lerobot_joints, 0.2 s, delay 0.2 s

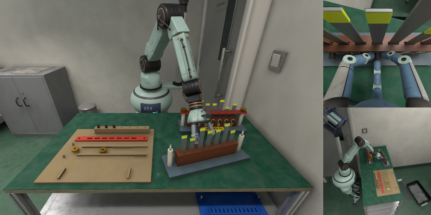R joints -28 36 112 50 -13 80, 548 250 56, 59 14 -80, -17 -94 -29, 16, tips 0 -16 145, 15 11 146, -11 7 144. Torso joints 313. Base. Camera 1039 66 493, -88 1 -47, 1 100 0
{"j1.pos": -27.5, "j2.pos": 35.6, "j3.pos": 112.3, "j4.pos": 49.6, "j5.pos": -13.3, "j6.pos": 79.7, "grip.pos": 11, "thumb_x.pos": 0.0, "thumb_y.pos": -15.8, "thumb_z.pos": 145.2, "index_x.pos": 15.1, "index_y.pos": 10.9, "index_z.pos": 146.3, "middle_x.pos": -11.1, "middle_y.pos": 6.7, "middle_z.pos": 144.2, "t1.pos": 313.2, "forward.pos": 0.0, "left.pos": 0.0, "turn_left.pos": 0.0}

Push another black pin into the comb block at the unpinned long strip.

{"j1.pos": -26.4, "j2.pos": 32.4, "j3.pos": 114.4, "j4.pos": 50.1, "j5.pos": -10.5, "j6.pos": 78.5, "grip.pos": 13, "thumb_x.pos": 0.0, "thumb_y.pos": -18.8, "thumb_z.pos": 146.2, "index_x.pos": 15.9, "index_y.pos": 11.4, "index_z.pos": 146.4, "middle_x.pos": -12.1, "middle_y.pos": 8.0, "middle_z.pos": 144.1, "t1.pos": 313.3, "forward.pos": 0.0, "left.pos": 0.0, "turn_left.pos": 0.0}
